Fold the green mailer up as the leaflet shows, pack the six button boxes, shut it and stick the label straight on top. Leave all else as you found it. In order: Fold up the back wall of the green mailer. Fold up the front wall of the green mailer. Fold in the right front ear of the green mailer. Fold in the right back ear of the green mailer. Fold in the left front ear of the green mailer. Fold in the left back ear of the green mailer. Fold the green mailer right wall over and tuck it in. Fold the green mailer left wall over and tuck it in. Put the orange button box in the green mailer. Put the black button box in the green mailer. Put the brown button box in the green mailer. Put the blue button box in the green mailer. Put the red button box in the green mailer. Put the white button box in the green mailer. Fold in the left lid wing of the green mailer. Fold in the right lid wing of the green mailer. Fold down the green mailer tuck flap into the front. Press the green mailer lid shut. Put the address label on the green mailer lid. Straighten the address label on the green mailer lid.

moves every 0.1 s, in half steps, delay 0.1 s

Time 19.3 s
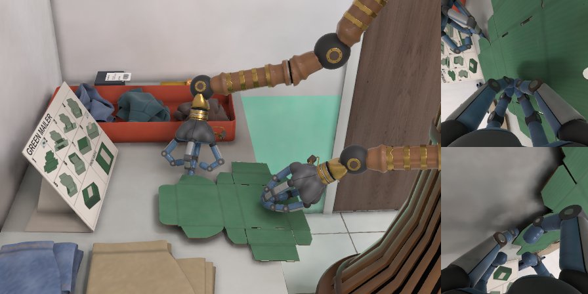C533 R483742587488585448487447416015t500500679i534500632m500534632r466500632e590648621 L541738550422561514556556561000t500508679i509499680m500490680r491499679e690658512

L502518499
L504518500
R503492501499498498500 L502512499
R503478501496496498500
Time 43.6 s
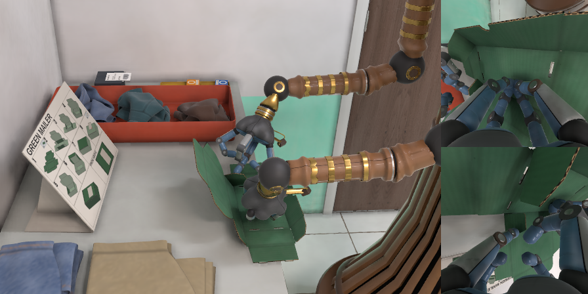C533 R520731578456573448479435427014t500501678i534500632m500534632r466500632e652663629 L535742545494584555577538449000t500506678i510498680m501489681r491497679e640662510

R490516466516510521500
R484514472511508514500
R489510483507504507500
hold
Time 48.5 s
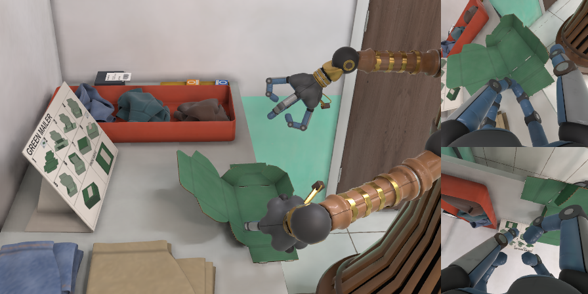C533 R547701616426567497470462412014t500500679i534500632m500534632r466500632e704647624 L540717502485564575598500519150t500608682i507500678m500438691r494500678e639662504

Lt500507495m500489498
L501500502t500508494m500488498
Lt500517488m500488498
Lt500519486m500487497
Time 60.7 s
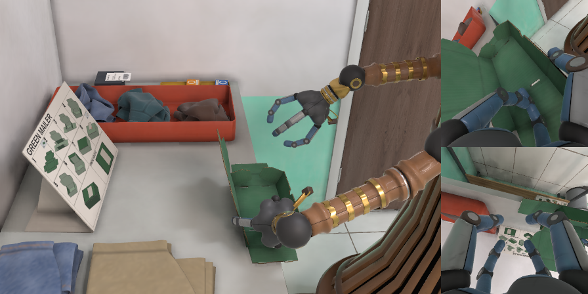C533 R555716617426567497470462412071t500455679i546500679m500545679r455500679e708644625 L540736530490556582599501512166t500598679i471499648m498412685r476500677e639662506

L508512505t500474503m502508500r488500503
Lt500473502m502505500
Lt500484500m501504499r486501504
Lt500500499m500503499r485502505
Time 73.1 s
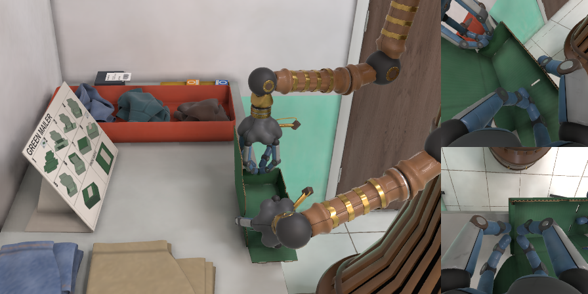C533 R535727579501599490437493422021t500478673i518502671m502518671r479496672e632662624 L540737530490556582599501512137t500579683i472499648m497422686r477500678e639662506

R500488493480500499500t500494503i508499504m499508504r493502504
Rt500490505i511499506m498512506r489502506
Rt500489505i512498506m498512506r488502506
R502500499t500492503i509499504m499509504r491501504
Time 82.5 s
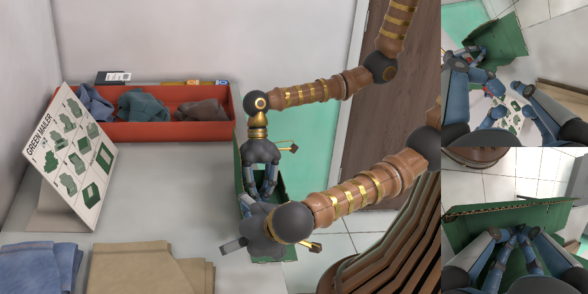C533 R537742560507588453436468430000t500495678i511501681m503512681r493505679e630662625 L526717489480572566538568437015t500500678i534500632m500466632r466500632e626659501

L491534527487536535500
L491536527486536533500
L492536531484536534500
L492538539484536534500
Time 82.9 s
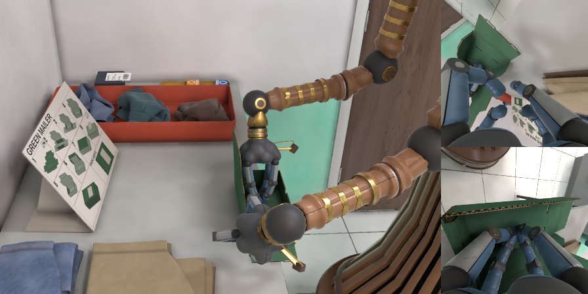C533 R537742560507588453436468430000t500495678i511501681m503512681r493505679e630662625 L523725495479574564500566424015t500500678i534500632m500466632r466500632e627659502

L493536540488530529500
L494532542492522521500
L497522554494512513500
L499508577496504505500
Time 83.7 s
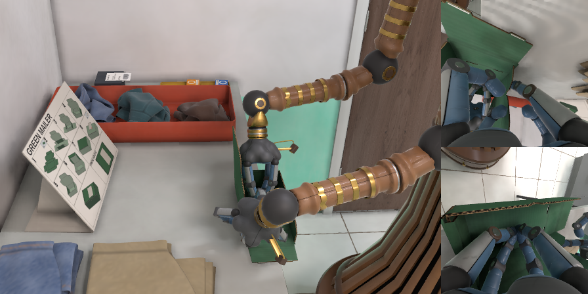C533 R537742560507588453436468430000t500495678i511501681m503512681r493505679e630662625 L524734516478576561475556421015t500501679i534500632m500466632r466500632e637662506

L521498508508478483500t500499500
L521500510506480484500
L519498511506478484500
L517498515507476481500
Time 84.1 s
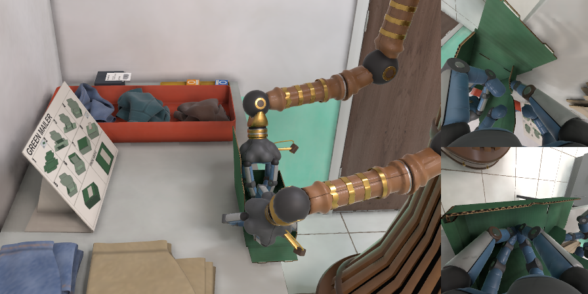C533 R537742560507588453436468430000t500495678i511501681m503512681r493505679e630662625 L529734518478576561495562422016t500501679i534500632m500466632r466500632e643662506

L514498517507476481500t500499499
L514500517508476483500t500498499
L513498520509474487500
L511498521507470493500
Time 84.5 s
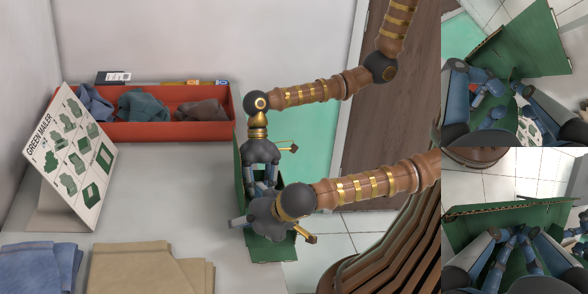C533 R537742560507588453436468430000t500495678i511501681m503512681r493505679e630662625 L533734521476576561522565427015t500500679i534500632m500466632r466500632e648663506

L511500521508468497500
L510500522509470499500
L505500523510470501500
L502500522507470503500
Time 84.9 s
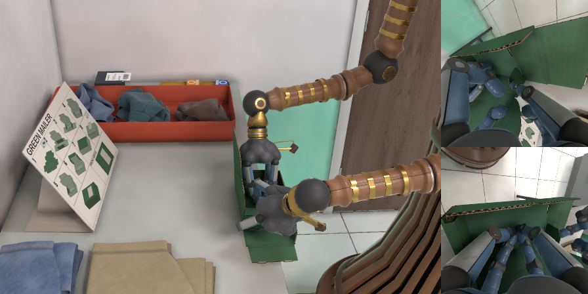C533 R537742560507588453436468430000t500495678i511501681m503512681r493505679e630662625 L535734526466573559540568439014t500500679i534500632m500466632r466500632e659663506

L501500523504472507500
L501502523505474508500
L496502524508472512500
L488502529508472516500t500500499
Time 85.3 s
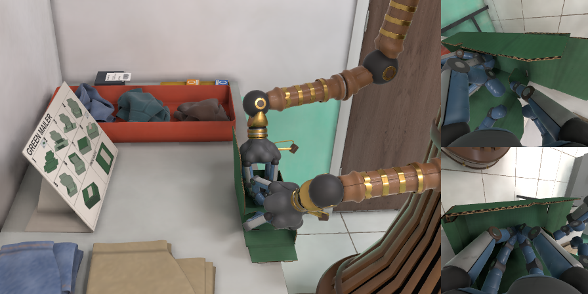C533 R537742560507588453436468430000t500495678i511501681m503512681r493505679e629662625 L534734531451569553550572452014t500499679i534500632m500466632r466500632e669662506

L482502531512476519500
L477504527513484520500
L487504509
L514498489494502494500t500498499
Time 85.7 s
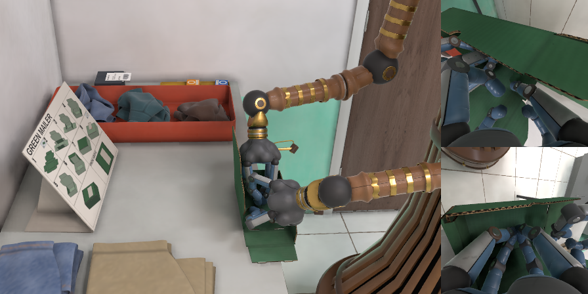C533 R537742560507588453436468430000t500495678i511501681m503512681r493505679e629662625 L530734536434558548548581467014t500500678i534500632m500466632r466500632e675662506

R503514501 L528490470485510481500
L523486459482516476500
L512482452485516474500t500501501
L505476445489514472500
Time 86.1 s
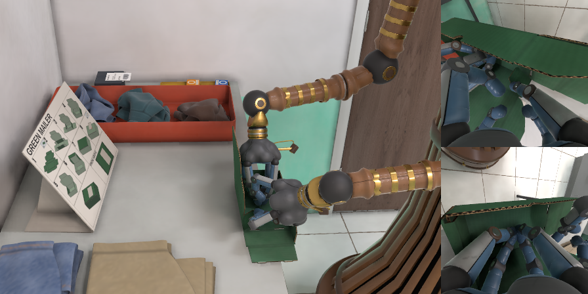C533 R537742560507588453436468430000t500495678i511501681m503512681r493505679e629662625 L534733532442566547552575460013t500498677i534500632m500465632r466500632e675662506

L509472437489510469500t500502501
L522470434487506468500t500501501
L539472439483502470500
L553478449480502472500
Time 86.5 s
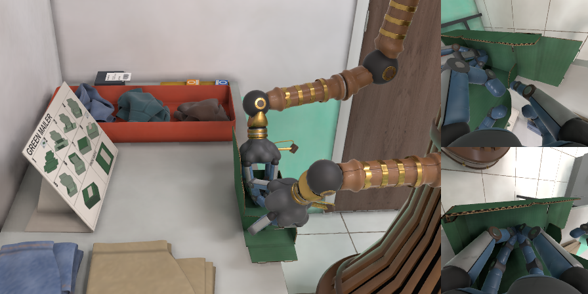C533 R537742560507588453436468430000t500495678i511501681m503512681r493505679e630662625 L537728520461580545563559449014t500500678i534500632m500465632r466500632e666663506

L560484464477500475500
L561492480474498478500
L560502497474500481500
L558510513472500482500
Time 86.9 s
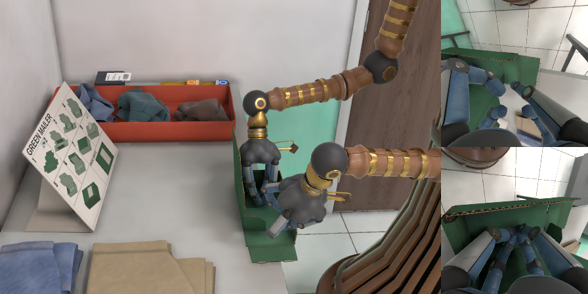C533 R537742560507588453436468430000t500495678i511502681m503512681r493505679e630662625 L551724509479593529573535442015t500500679i534500632m500465632r466500632e668663505

L552520529470498483500
L541530545470498483500
L527532549474500486500
L514530544481500489500
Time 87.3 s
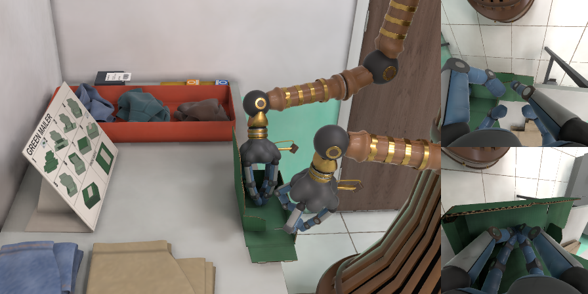C533 R537742560507588453436468430000t500495678i511502681m503512681r493505679e630662625 L562729514490599509577513437015t500500679i534500632m500465632r466500632e673662505

L491520530490500492500
L463508512
L451500505
L453496509
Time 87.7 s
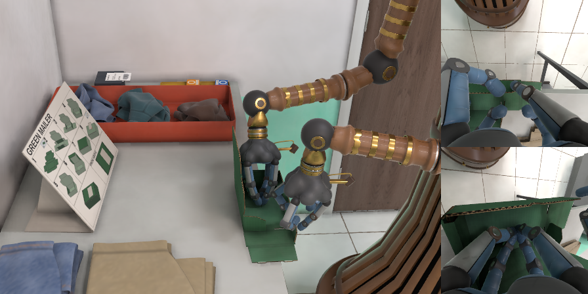C533 R537742560507588453436468430000t500495678i511502681m503512681r493505679e629662625 L560734520496600499577503437015t500500679i534500632m500465632r466500632e666663506

L459496514
L465496523t500499499
L472496530502500499500
L479498535508500495500
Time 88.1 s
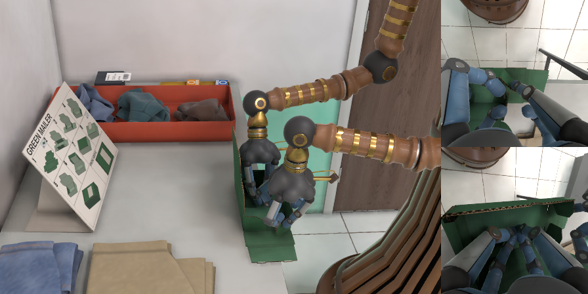C533 R537742560507588453436468430000t500495678i511502681m503512681r493505679e630662625 L552733523497600500577503437016t500501680i534500632m500465632r466500632e656663508

L486498537513502491500t500498499
L493498538511502488500
L502500539508500483500t500497499
L510502538506500480500
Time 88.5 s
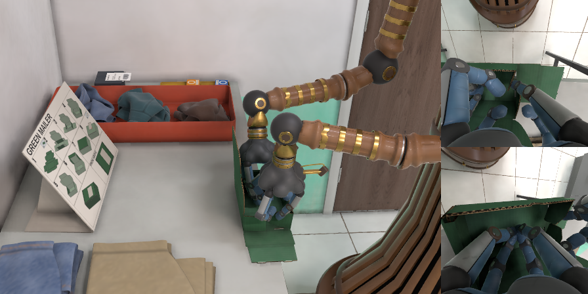C533 R537742560507588453436468430000t500495678i511502681m503512681r493505679e630662625 L547733532503600507577502436016t500501679i534500632m500465632r466500632e648663510

L516502532505500482500t500498499
L522502526504500488500
L513500509503500498500
L490498480503500512500
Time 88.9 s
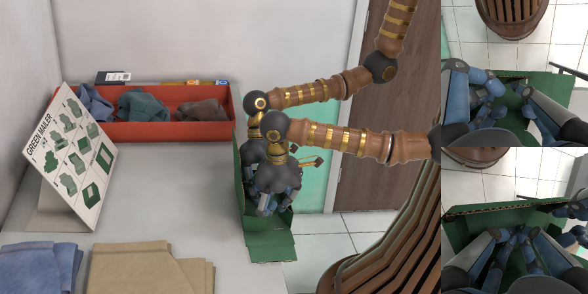C533 R537742560507588453436468430000t500495678i511502681m503512681r493505679e630662625 L551733539516598510577495436013t500498678i534500632m500465632r466500632e642662512

L479494456499498520500t500501500
L487490447495498522500t500502500
L496490457496500519500t500502501
L501494480
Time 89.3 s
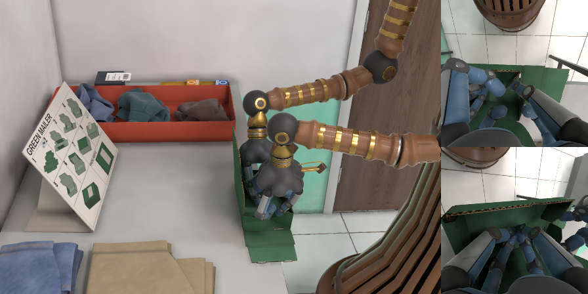C533 R537742560507588453436467430000t500495678i511502681m503512681r493505679e630662625 L548732532503599510577503437013t500499678i534500632m500465632r466500632e648663510

hold
L498500501498500501500
hold
hold
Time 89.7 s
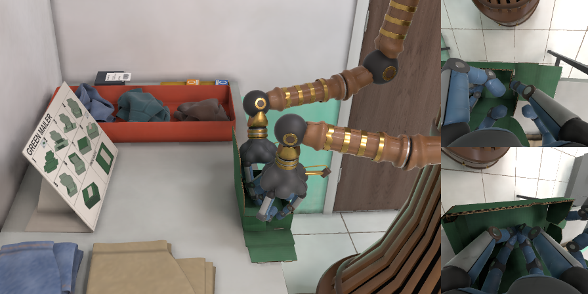C533 R537742560507588453436467430000t500495678i511502681m503512681r493505679e630662625 L548732529499600509577506437015t500500679i534500632m500465632r466500632e651663509

hold
L526472469501502516500
L548446438504504533500
L557438433500504540500e646486461
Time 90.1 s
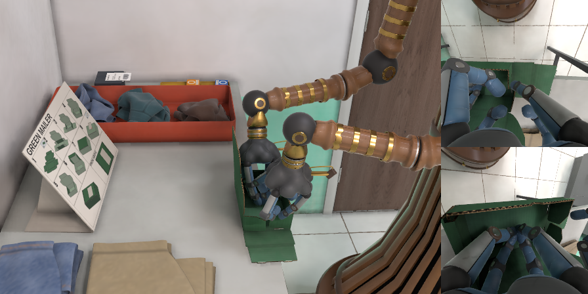C533 R537742560507588453436468430000t500495678i511502681m503512681r493505679e630662625 L550728524491599509576513436015t500500679i534500632m500465632r466500632e657663508

L551436439493506545500e645476471
L544436443487506546500e646466487
L538440447481506548500e643454489
L533444451475504549500e635446485
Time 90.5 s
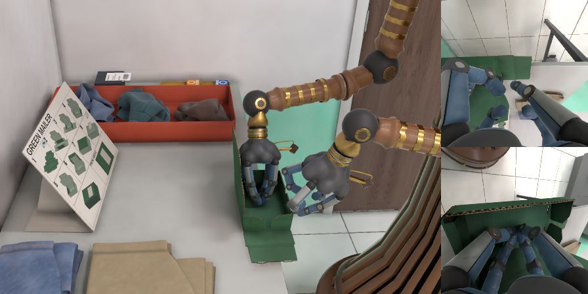C533 R537742560506588453437467430000t500495678i511502681m503512681r493505679e630662625 L559715512463593506566531432015t500500679i534500632m500465632r466500632e689658503

L526448452472502549500
L518458462473502543500
L512470474479502535500
L507482486486500523500
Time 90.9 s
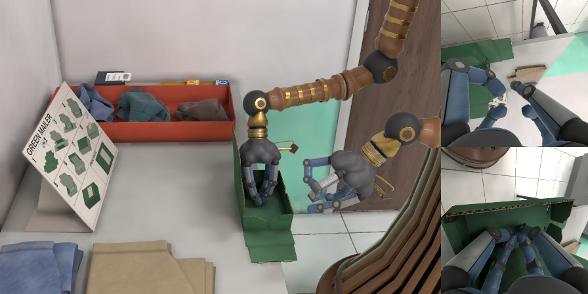C533 R537742560506588453437467430000t500495678i511502681m503512681r493505679e629662625 L564702501432572489551537423015t500500679i534500632m500465632r466500632e713647500

L502494496
hold
L500500500
hold
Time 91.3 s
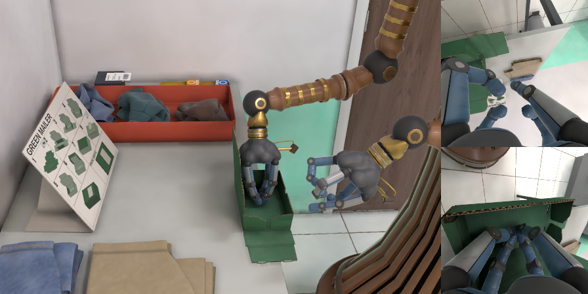C533 R537742560506588453437467430000t500495678i511502681m503512681r493505679e629662625 L564701500427567486549537421015t500500679i534500632m500465632r466500632e718644502

hold
Lt500501500
Lt500516506i504500513m500496513r496500513
Lt500546513i524500537m500476537r476500537
Lt500583508i555500546m500445546r445500546
Lt500583497i569500532m500431532r431500532
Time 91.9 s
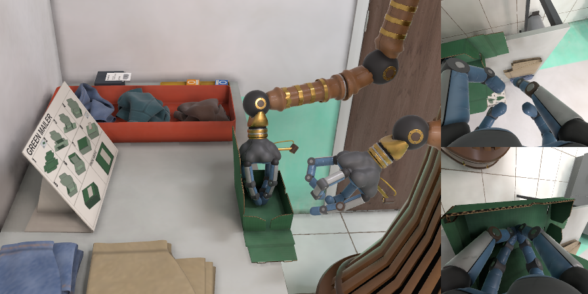C533 R537742560506588453437467430000t500495678i511502681m503512681r493505679e629662625 L564701499427567486549537421037t500517685i539500648m500461647r461500648e719644502

Lt500564488r448500511
hold
Lt500514494i508501498m500492498r492500498
hold
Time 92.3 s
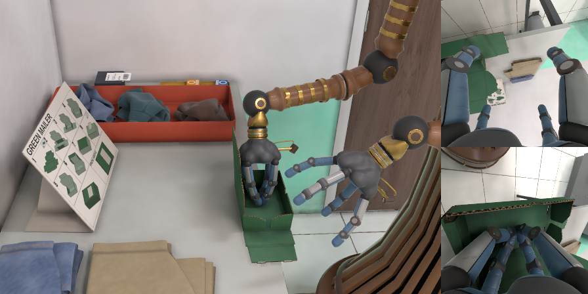C533 R537742560506588453437467430000t500495678i511502681m503512681r493505679e629662625 L564701499427567486549537421192t500605681i607499680m500393680r394500680e719644502

Lt500502499
hold
Lt500498500i499500500m500501500r501500500
L503508501t500488500i493500500m500507500r507500500
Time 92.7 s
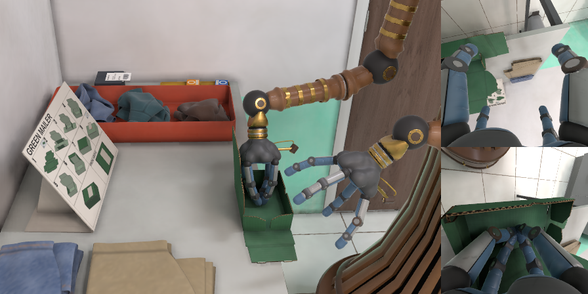C533 R537742560506588453437467430000t500495678i511502681m503512681r493505679e629662625 L564701499427567486549537421195t500610679i609500679m500391679r391500679e719644502

L507520500t500487500i488500500m500512500r512500500
L510526501t500489500i489500500m500512500r511500500
L509526503t500494500i489500500m500511500r511500500
L508526502t500495500i489500500m500511500r511500500
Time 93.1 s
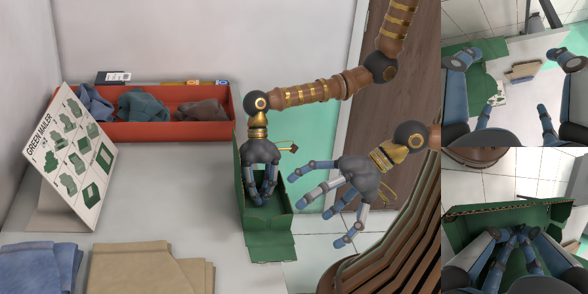C533 R537742560506588453437467430000t500495678i511502681m503512681r493505679e629662625 L565704499427567486549537421175t500597679i598500679m500402679r402500679e719644502

L508526502t500496500i489500500m500511500r511500500
L508526502t500495500i489500500m500511500r511500500
L511526502t500493500i489500500m500512500r511500500
L511526502t500492500i489500500m500512500r511500500
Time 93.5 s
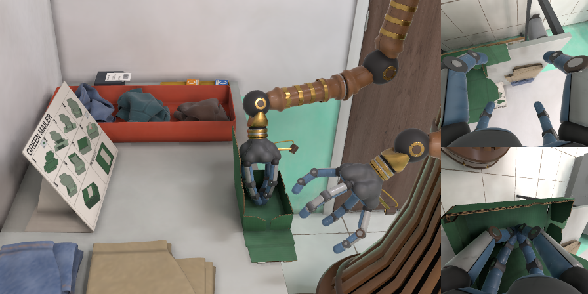C533 R537742560506588453437467430000t500495678i511502681m503512681r493505679e629662625 L567709500427567486549537421158t500591679i587500679m500413679r413500679e720643503

L508526502t500491500i489500500m500512500r511500500
L508542502499500503500t500491500i489500500m500512500r512500500
L508562502497502507500t500491500i488500500m500512500r512500500
L503574501495502508500t500491500i488500500m500512500r512500500
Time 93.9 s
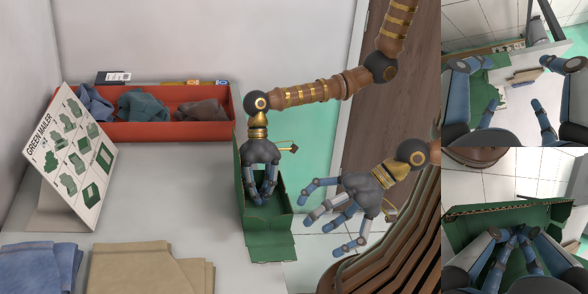C533 R537742560506588453437467430000t500495678i511502681m503512681r493505679e629662625 L569716500427566486549537421135t500582679i574500679m500427679r426500679e721643505

L497576502495502510500t500491500i488500500m500512500r512500500
L485572503495504510500t500489500i488500500m500512500r512500500
L477568501495504510500t500488500i487500500m500512500r513500500
L468552499495502508500t500488500i487500500m500512500r513500500
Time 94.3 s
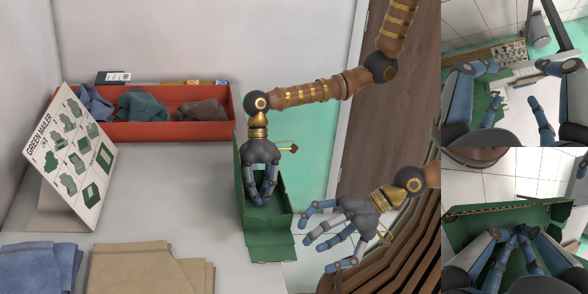C533 R537742560506588453437467430000t500495678i511502681m503512681r493505679e629662625 L568734500421560485544538419106t500569679i559500679m500443679r442500679e716646512

L468530499496500505500t500488500i494500500m500505500r506500500
L467510497t500488500i495500500m500505500r505500500
L468500499t500495499i497500499m500502499r503500499
L468498499t500492497i484500495m500515495r515500495
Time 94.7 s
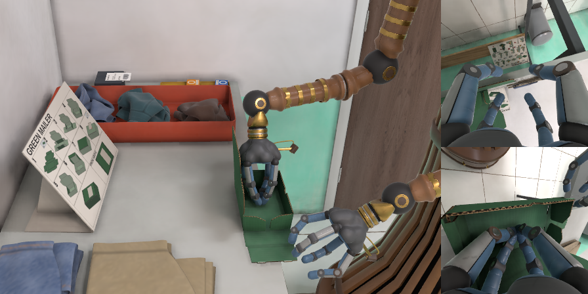C533 R537742560506588453437467430000t500495678i511502681m503512681r493505679e629662625 L561742500418556484542537417083t500555679i548500679m500452679r453500679e708651518

L470498498t500497500i499500500m500501500r501500500
L472498497t500497501
L480496499t500499501
L488472500500504500500
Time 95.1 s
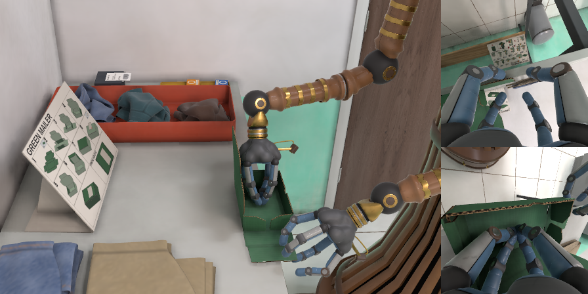C533 R537742560506588453437467430000t500495678i511502681m503512681r493505679e629662625 L553741499419556484542537417070t500547678i542500678m500458678r458500678e702653515

L493440504497506499500t500498500
L494424513496510498500e522490457
L492424521496516498500e517490444
L488430534500520493500i498499499e503494431
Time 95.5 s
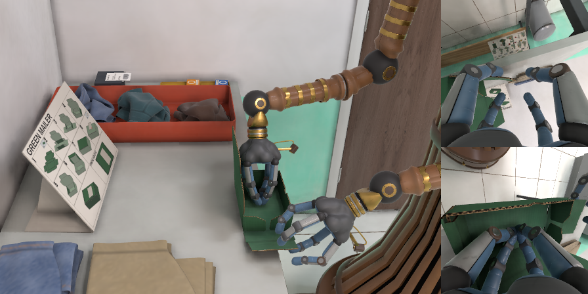C533 R537742560507588453437467430000t500495678i511502681m503512681r493505679e629662625 L551733500418556486539536415071t500546679i547501679m500455679r455500679e705652508

L486438545505518490500e490498433
L481450552513512482500i497498499
L477464557517504475500
L477476560517498470500
